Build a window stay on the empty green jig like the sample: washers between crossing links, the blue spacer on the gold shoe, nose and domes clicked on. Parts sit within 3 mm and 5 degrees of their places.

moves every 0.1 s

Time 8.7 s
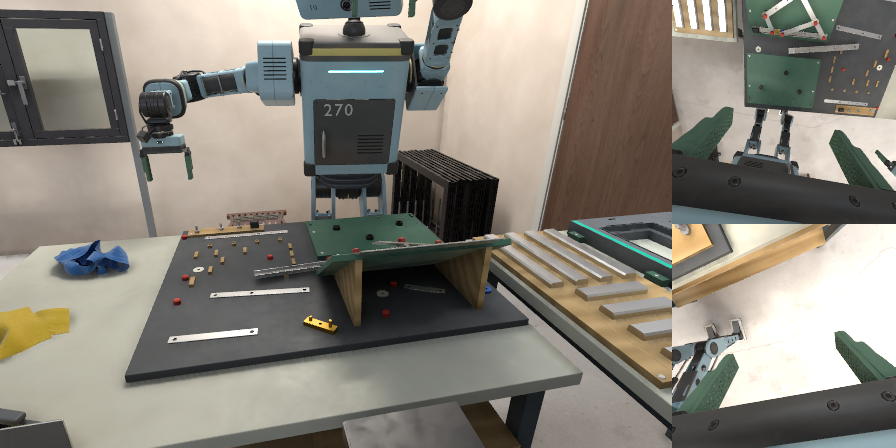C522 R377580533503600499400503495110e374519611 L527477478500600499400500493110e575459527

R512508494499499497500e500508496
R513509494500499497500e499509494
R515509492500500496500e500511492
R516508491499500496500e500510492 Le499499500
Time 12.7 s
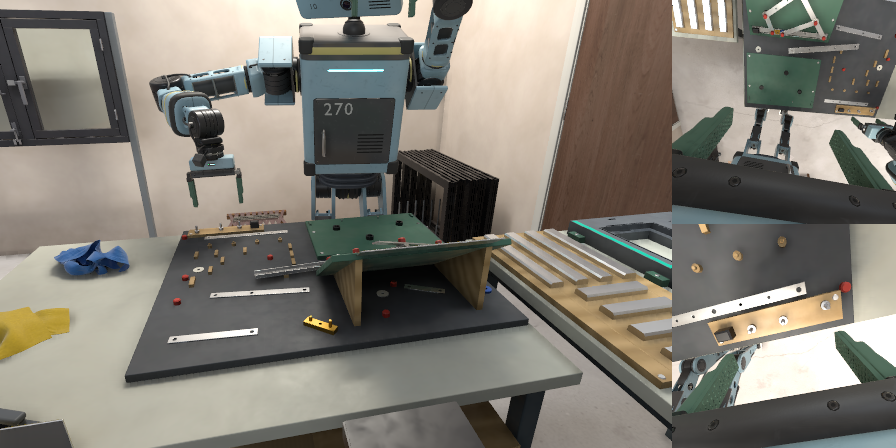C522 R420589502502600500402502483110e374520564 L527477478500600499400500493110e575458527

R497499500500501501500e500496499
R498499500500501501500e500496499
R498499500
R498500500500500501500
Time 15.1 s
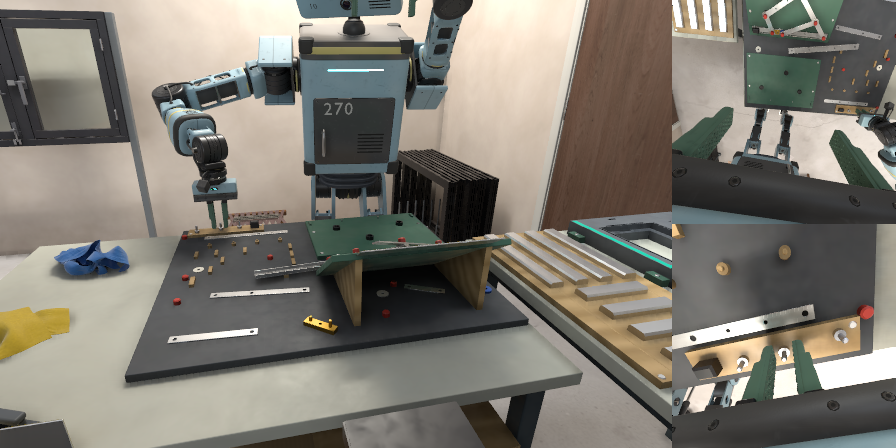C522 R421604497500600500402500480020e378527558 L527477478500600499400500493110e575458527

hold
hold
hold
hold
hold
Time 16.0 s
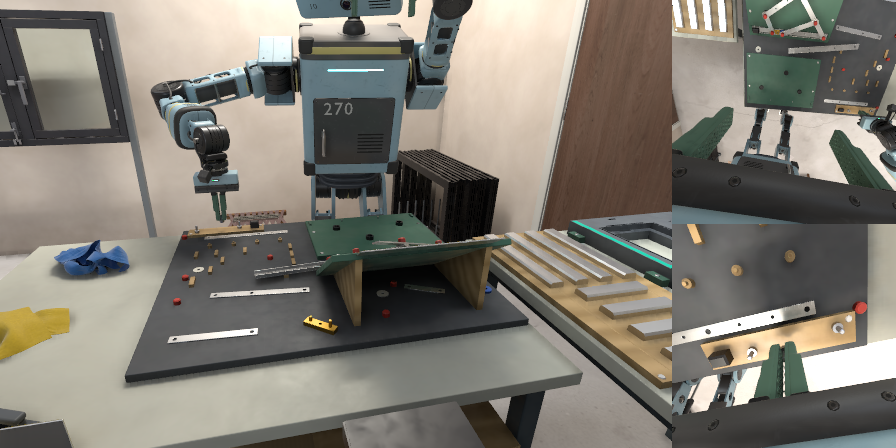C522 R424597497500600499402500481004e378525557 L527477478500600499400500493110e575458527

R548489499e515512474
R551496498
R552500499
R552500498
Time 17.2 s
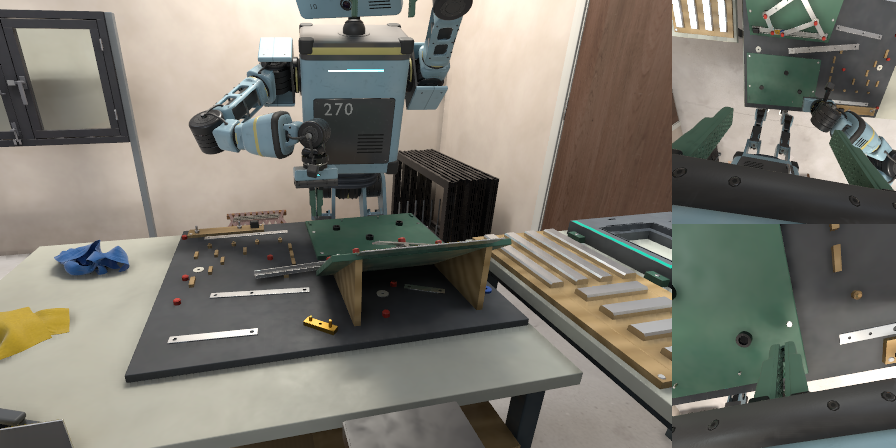C522 R491595495500600499402500481004e418544521 L527478478500600499400500493110e575459527

R536507499
R521511499
R509509500
hold
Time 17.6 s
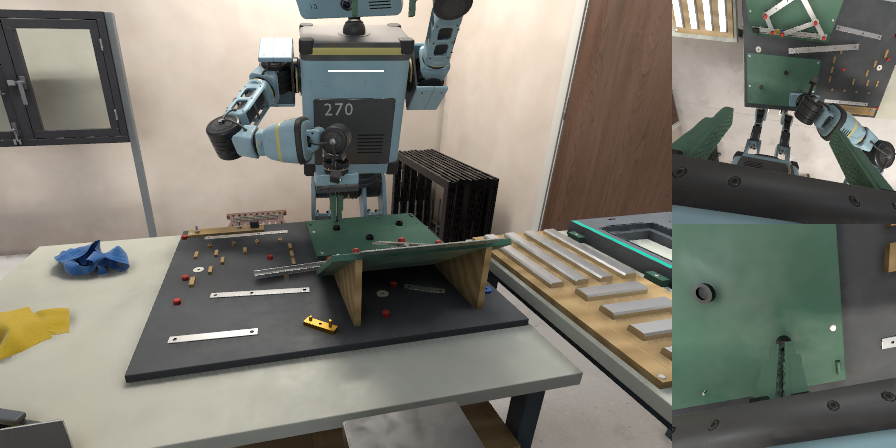C522 R502598494500600499402500481004e428547518 L527477478500600499400500493110e575459527

hold
hold
R500503500
R500506500500499500500
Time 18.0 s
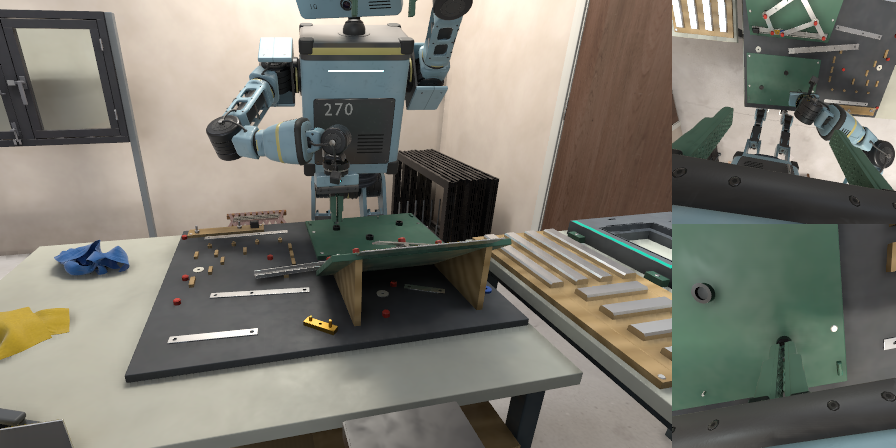C522 R502599495500600499402500480004e428547518 L527477478500600499400500493110e575459527

R500507500500493500500
R501506500500486500500
R501506499500482500500
R501506500500482500500
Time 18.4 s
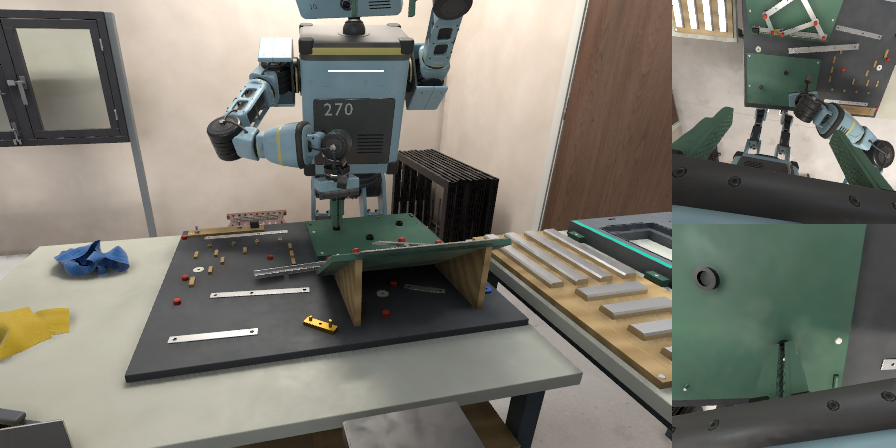C522 R502602494500600499408500460004e428547518 L527477478500600499400500493110e575459527

R500504500500489500500
hold
hold
R500502500500500500510
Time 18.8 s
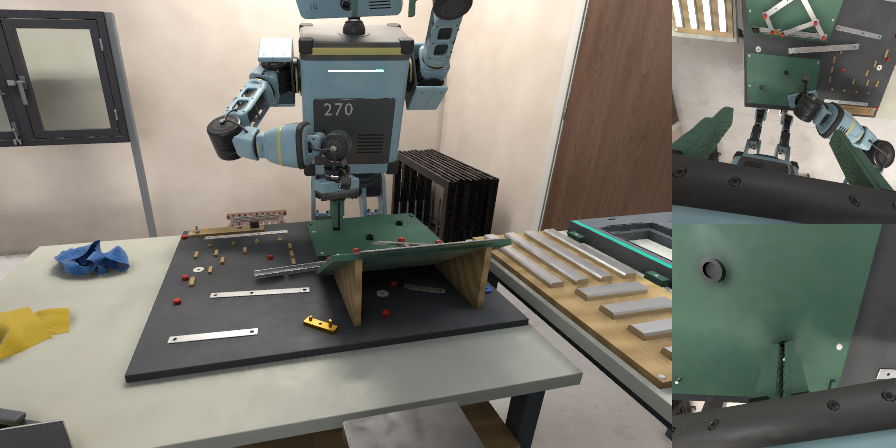C522 R502602494500600499411500454005e428547518 L527477478500600499400500493110e575459527

R500502500500500500509
hold
hold
R499498500
R497491500
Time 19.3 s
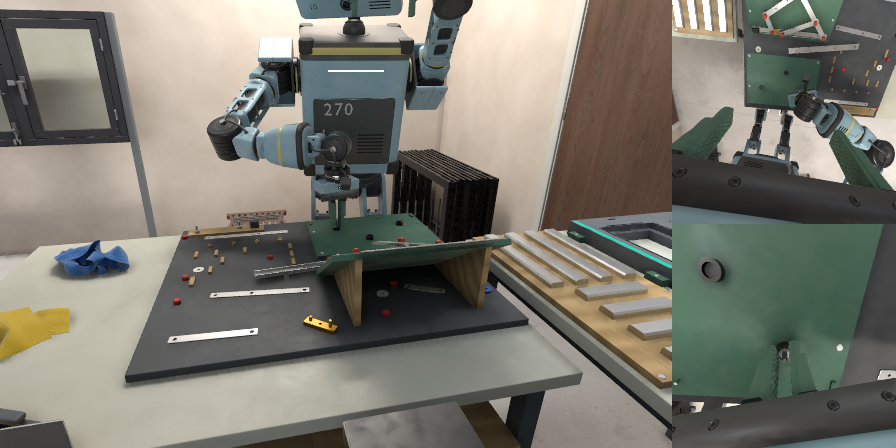C522 R502602494500600499411500454013e428547518 L527477478500600499400500493110e575459527

R492484500
R475487499
R458495498500499500507e462488511
R449499498
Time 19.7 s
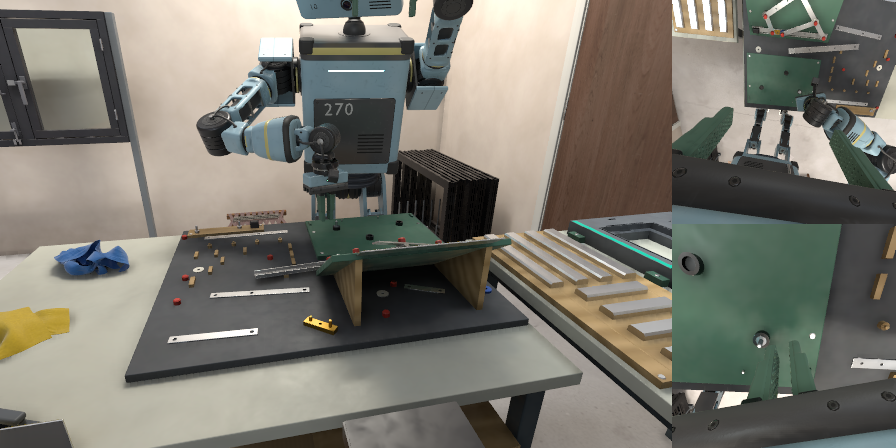C522 R492598494500600499411500454019e419543520 L528477478500600499400500493110e575459527

R448499498500499500500
R447501499
R448500498500499500500
R448500498
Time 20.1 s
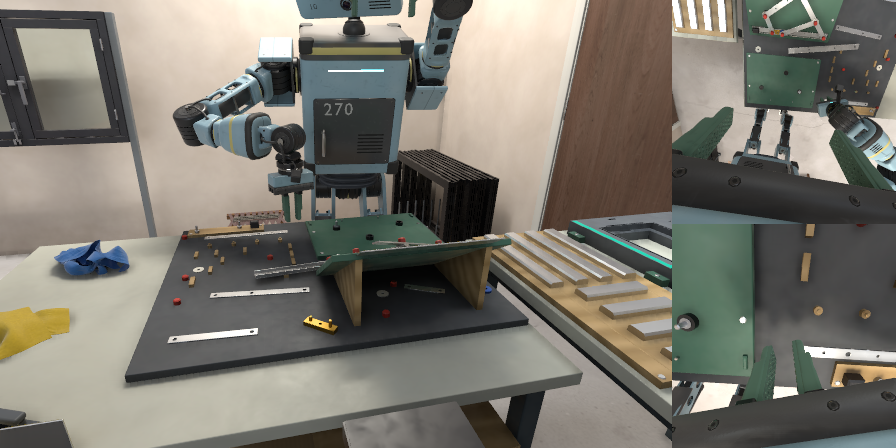C522 R469598494501600499412500453020e401538530 L527477478500600499400500493110e575459527

R449500499501499501500
R449500499500499501500
R449500498500499500500e472482526
R449500498e475481526
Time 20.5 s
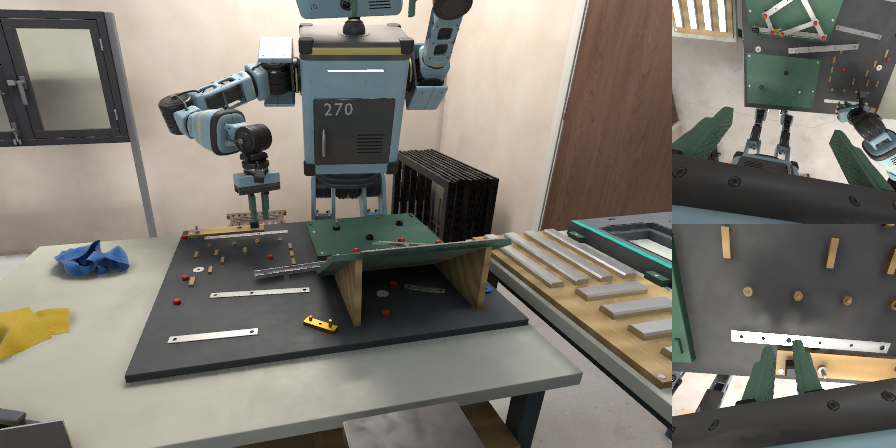C522 R447598493500600499413500451020e388532542 L527477478500600499400500493110e575459527

R448500498500499500500
R448500498
R448501499500499501500
R449500498500499501500
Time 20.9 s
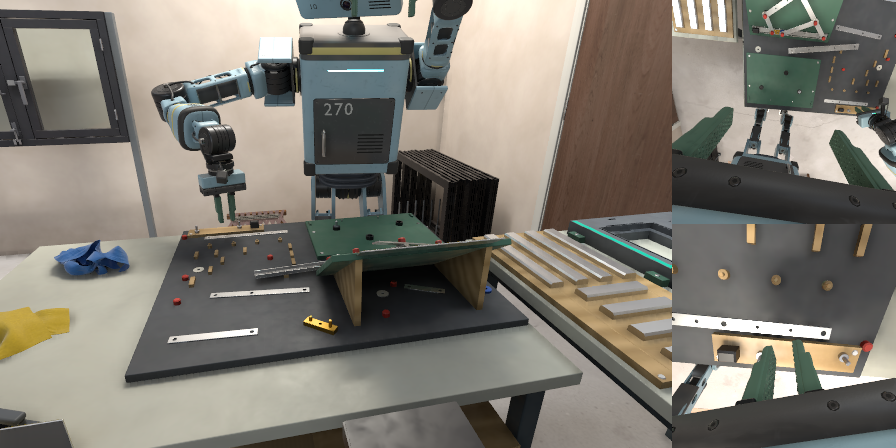C522 R424598493500600499413499450020e379525553 L527477478500600499400500493110e575459527

R451499498500499500500
R460500499
R472500499
R487500500
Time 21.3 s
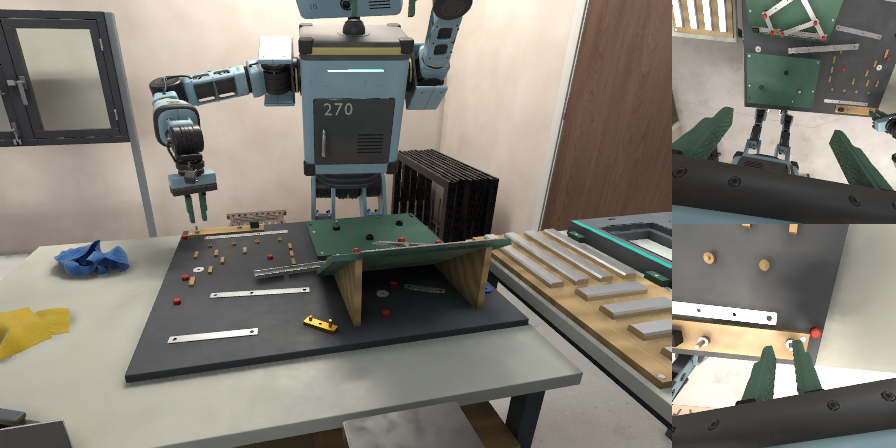C522 R407598493500600499414500449020e376521560 L527477478500600499400500493110e575459527

R496500500
hold
hold
R501507499
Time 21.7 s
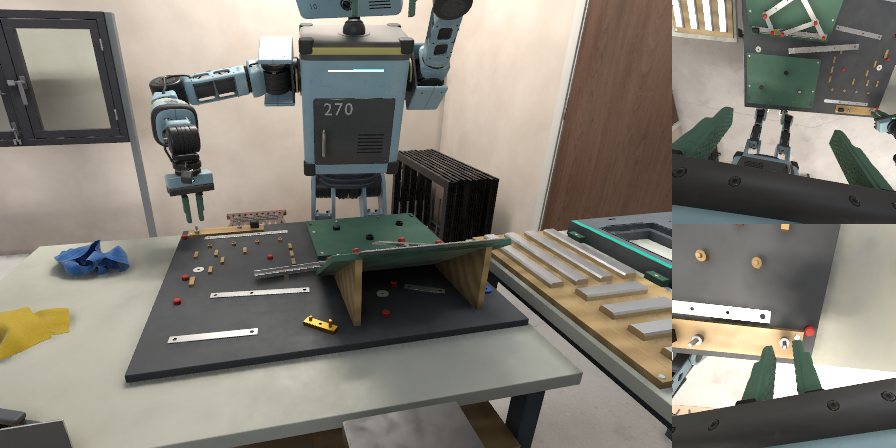C522 R406598493500600499414499449020e375521561 L527477478500600499400500493110e575459527

R500512499501499500500
R500513500
R500511500
R500508500
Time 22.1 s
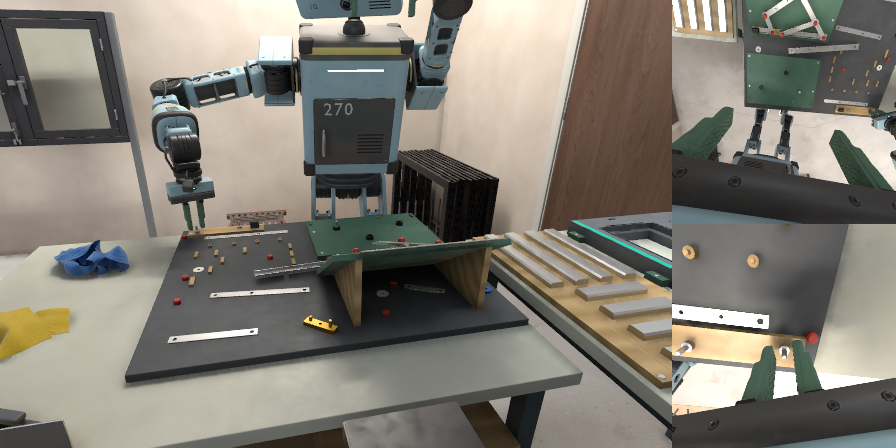C522 R406603492500600500414500448020e376523559 L527477478500600499400500493110e575459527

R500506500
hold
hold
R500500500500500501480
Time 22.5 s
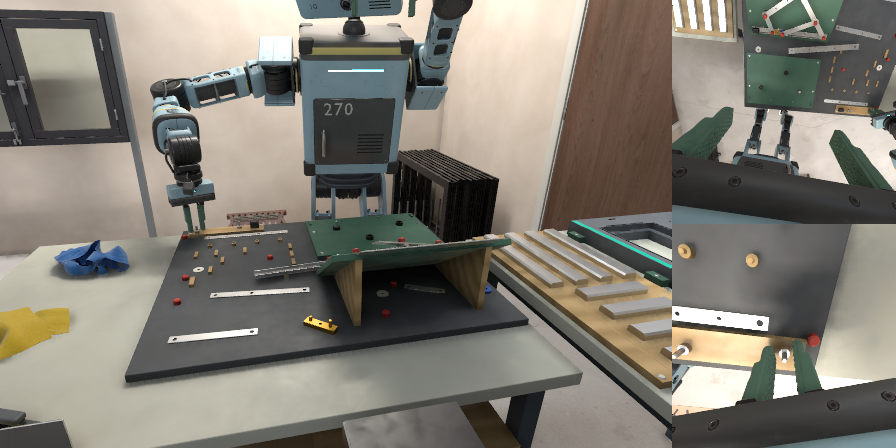C522 R406604492500600500414500448020e377524559 L527477478500600499400500493110e575459527

hold
hold
hold
hold
hold
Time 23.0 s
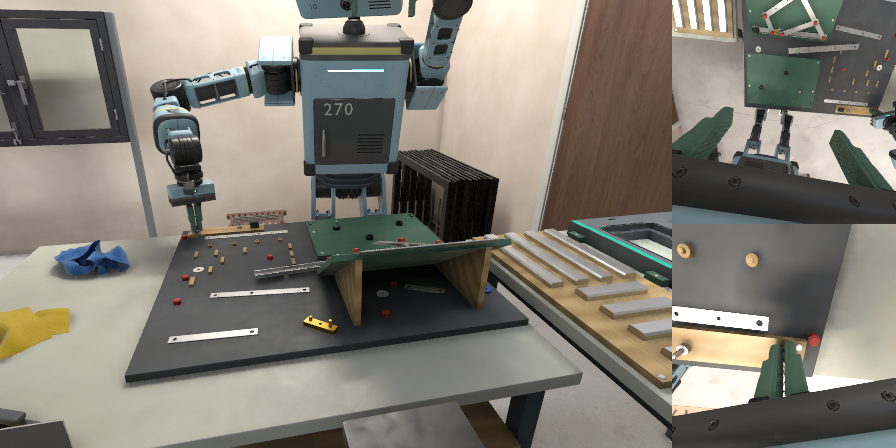C522 R406604492499600500414499448004e377524559 L527477478500600499400500493110e575459527

R500492500
R500484500
R500482500
R500485500
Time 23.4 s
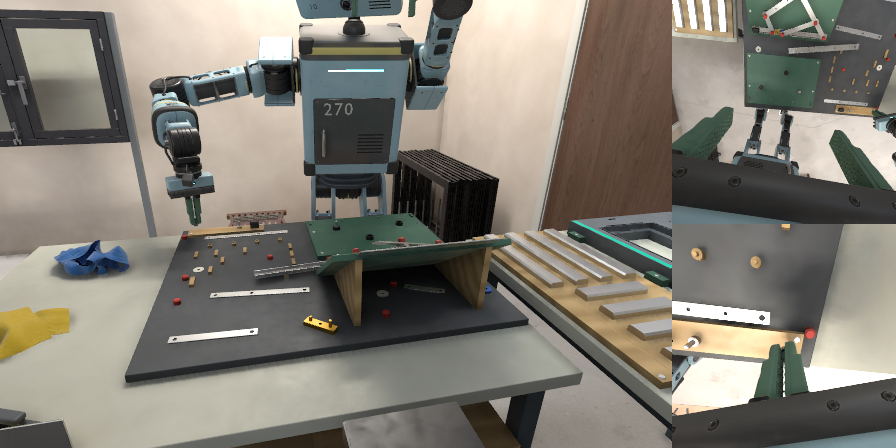C522 R406598492499600500414499448004e376522560 L527477478500600499400500493110e575459527

R500491500
hold
hold
hold
B498500505
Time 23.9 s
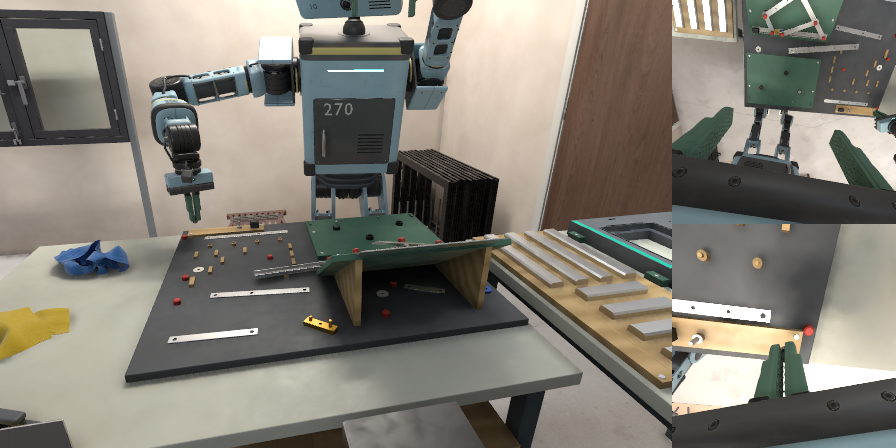C522 R406597492499600500414499448004e376521560 L527477478500600499400500493110e575459527

B495499513
B492498523
R500499501 B488497533
B485496542
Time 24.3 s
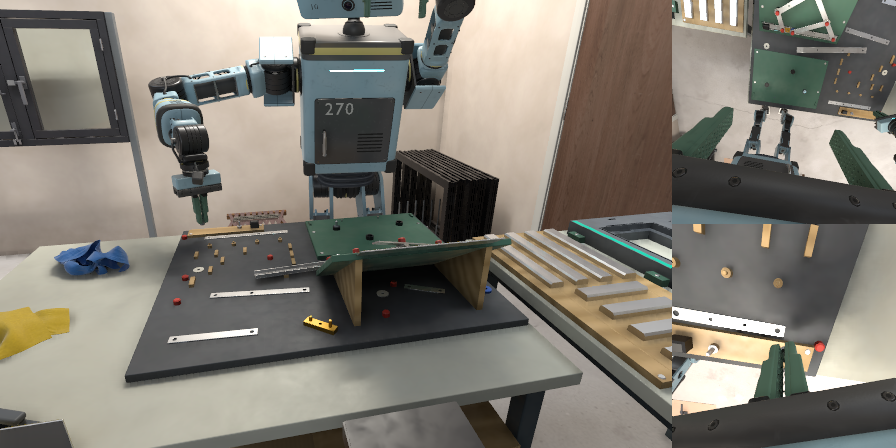C522 R414597488499600500419499442004e378521554 L536477483500600499401500485110e578459534

B482495550
B479495557
B477494564
B476493569
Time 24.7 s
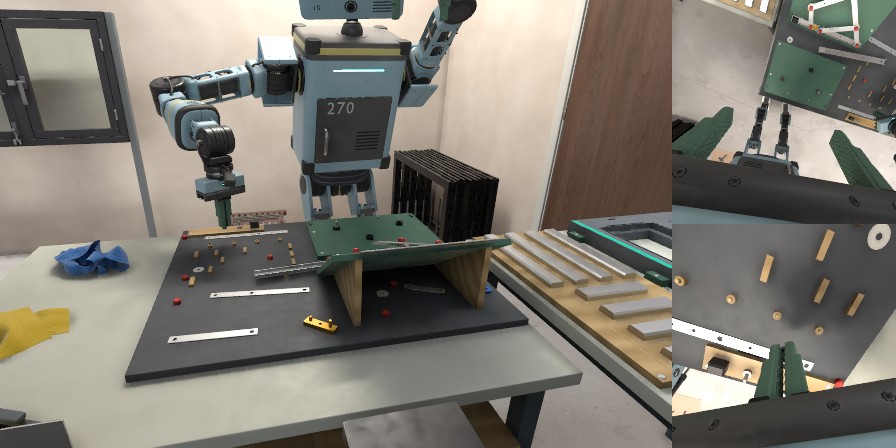C522 R432597481499600500431499428004e384521540 L553477498500600499405500468110e586459554

B474493573
B473493577
B472492580
B471491582
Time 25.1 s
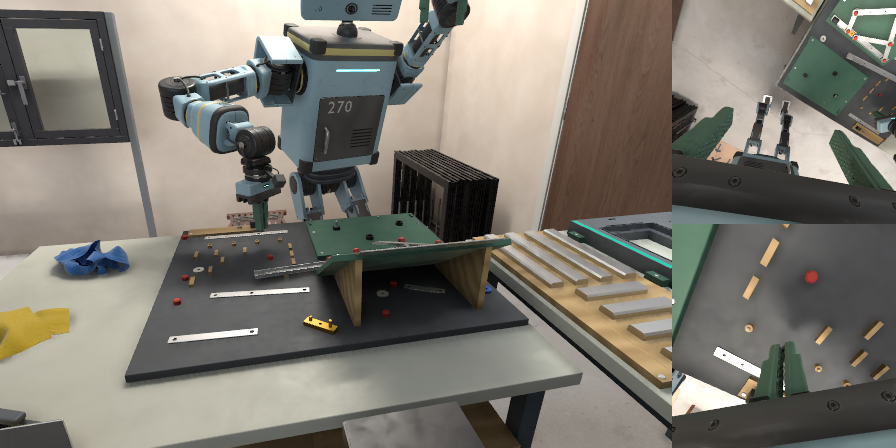C522 R454597476499600500447499416004e397521523 L569477517500600499414500449110e590459583

B471491582
B472492580
B473493577
B473493574
